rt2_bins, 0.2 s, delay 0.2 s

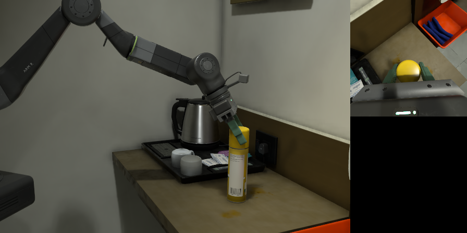R 399 -679 191, 10 -50 -86, -98 -19 0, 55. Camera -651 -918 476, 90 38 -21, 39 -92 0

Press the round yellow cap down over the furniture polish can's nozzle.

0 128 128 128 128 128 128 154
